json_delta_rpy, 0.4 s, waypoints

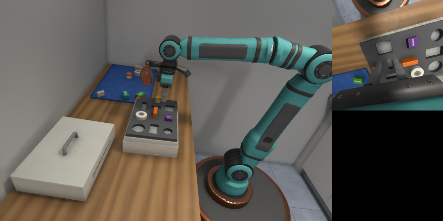R 492 53 971, 0 1 -100, -20 98 0, 33. Base. Camera 322 850 1442, 16 -82 -55, -96 -26 12

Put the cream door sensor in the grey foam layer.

{"arm": {"position": {"x": 86.6, "y": -143.3, "z": 0.1}, "rotation": {"roll": -0.4, "pitch": 0.1, "yaw": -3.6}}, "base": {"forward": 0.0, "left": -0.1, "turn_left": 0.0}}
